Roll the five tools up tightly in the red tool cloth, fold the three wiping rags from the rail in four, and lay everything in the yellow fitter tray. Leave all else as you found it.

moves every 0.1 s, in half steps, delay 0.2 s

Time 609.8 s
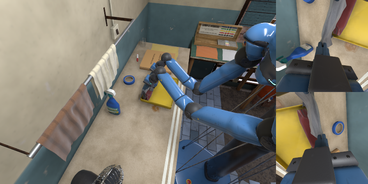C548 R522710475453588507419454536003e607694428 L511709444458588521584546471004e575668363

L502500499
hold
R502498499
hold
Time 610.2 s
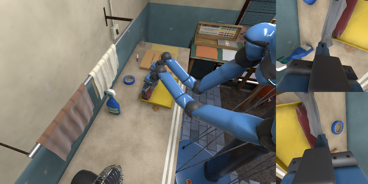C548 R522710476453588507419453535003e607694428 L511709445457588521584547472004e575667363

hold
hold
L501498497
hold
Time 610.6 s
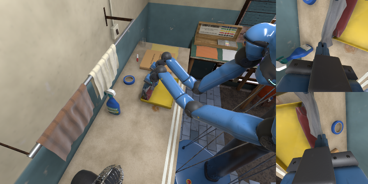C548 R522710476453588507419453535003e607694428 L511709445458588521584547472004e575667363

hold
hold
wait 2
B500495500
L500498500 B500485500
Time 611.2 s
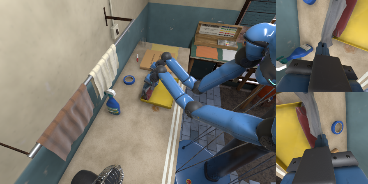C548 R522710476453588507419454535003e607694428 L511709445458588521584547472004e575667363

B499475500
B499467500
B499460499
R502502506500500500500 B498454499
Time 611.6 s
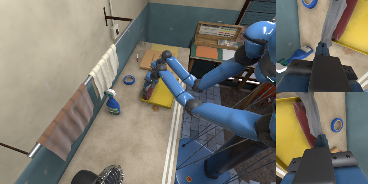C548 R525709484453588507419453535003e610694438 L514709453458588521584547472004e578667373

B498452500
B499453500
B499456500
B499460500
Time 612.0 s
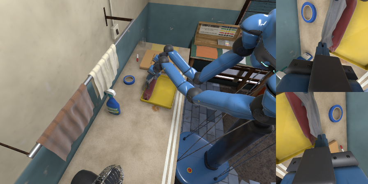C548 R532710506453588507419454535003e616694458 L520709475458588521583547471004e584667393

B499466500
B499474500
B499483500
hold
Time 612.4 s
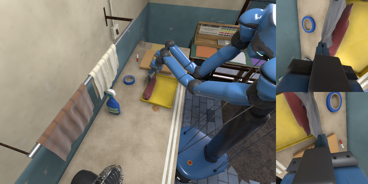C548 R536710521453588507419454535003e620694472 L525709490458588521583547471004e588667407

hold
hold
hold
hold
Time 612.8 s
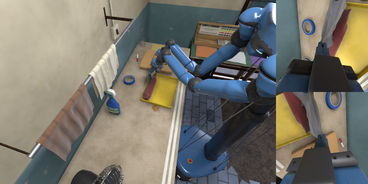C548 R536710521453588507419453535003e621694474 L525709490458588521584547471004e589667409

hold
hold
hold
hold
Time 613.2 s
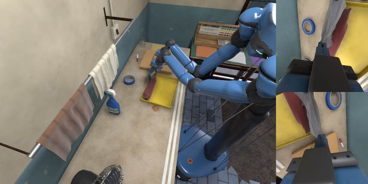C548 R536710522453588507419454535003e621694474 L525709491458588521583547471004e589667409

hold
hold
hold
hold
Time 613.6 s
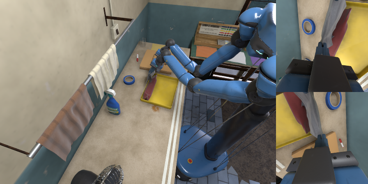C548 R536710521453588507419454535003e621694474 L525709490458588521584547471004e589667409

R500502500 L500504500
R497506499 L497508499
R494510500502500499500 L494516500
R492512503 L492520503
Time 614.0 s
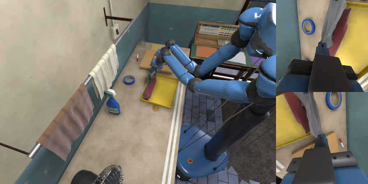C548 R536710522453588507419454535003e621694474 L525710491458588521584547471004e589667409

R492514503502500499500 L491524503
R492518503 L491526503
R494518500 L494526500
R497516499502500499500 L497520499
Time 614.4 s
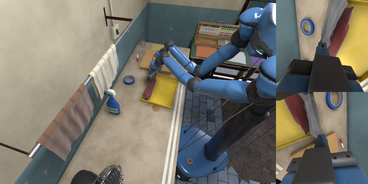C548 R534714522453588508419454535003e621694474 L523716491458588521584547471004e588666410

R504512499 L502516499
R509510497 L508514497500498500500
R515510495 L515512495
R519510493 L521510493
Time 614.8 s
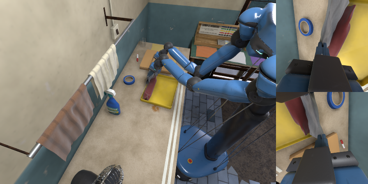C548 R535717522454588509418454535003e622695472 L523720491458588521584547472004e588666409

R525512491 L525512491
R526510491 L526510491
R526512491 L528512490
R526512491 L526512491
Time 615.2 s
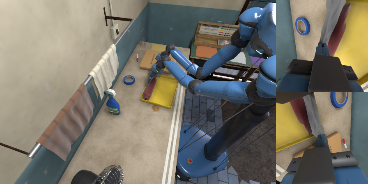C548 R540720520454588509419454535003e626697470 L528722489457588521584547472004e591671407

R526514491 L526512491
R527514493 L526514491
R528516490 L528514490
R530516489 L530514489499500498500
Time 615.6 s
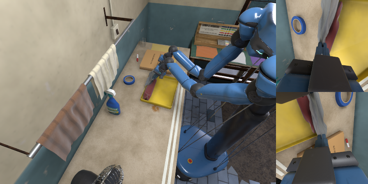C548 R546723518454588509418454535003e632699466 L534725487457588521584547472004e595676404

R530518489 L530514489
R530518489499498498500 L530516489499500498500
R530518489 L530516489
R530520489499500498500 L530518489499500498500
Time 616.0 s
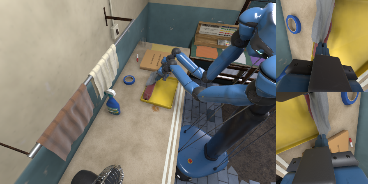C548 R552727516454588509418454534003e637701462 L541729485458589520584546472004e599680401

R530522489499500498500 L530518488
R528520490499500496500 L530520488499500496500
R530522488498500494500 L530522489498500494500
R530524489498500494500 L528522490498500494500
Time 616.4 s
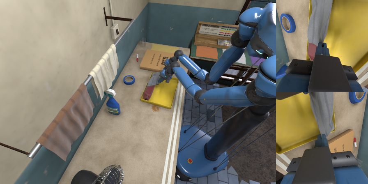C548 R559732514455589508417456535003e643702459 L547733482460589520585544471004e602684397

R530526489498500494500 L528522490498500494500
R528524490498498494500 L528522488498500494500
R528522488498498494500 L528522488498500494500
R528522488497500492500 L528520490497502492500
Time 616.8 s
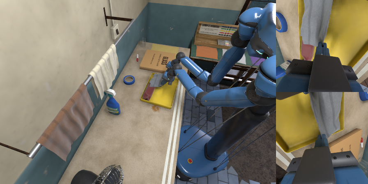C548 R565737511459591506415460535003e647703455 L554738480464591518587540471004e605686395

R528522490497500492500 L528520490497502492500
R528522490497498492500 L528520490497500492500
R530522489497498492500 L528520490497500492500
R532522489497500492500 L528518488497500492500
